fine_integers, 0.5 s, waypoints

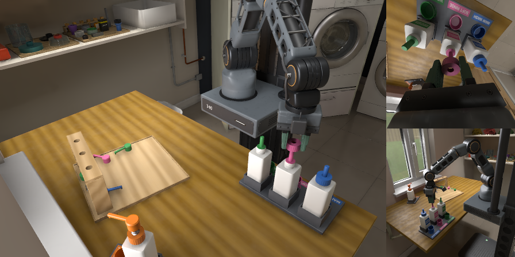R 304 410 218, -1 0 -100, -56 83 0, 35. Base. Camera 849 693 647, -51 -66 -55, -77 64 -5
30430,41044,21779,9111,-30011,-31,3518,0,0,0

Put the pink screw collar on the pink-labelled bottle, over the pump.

30459,41101,18049,9105,-30013,-26,3412,2,1,1
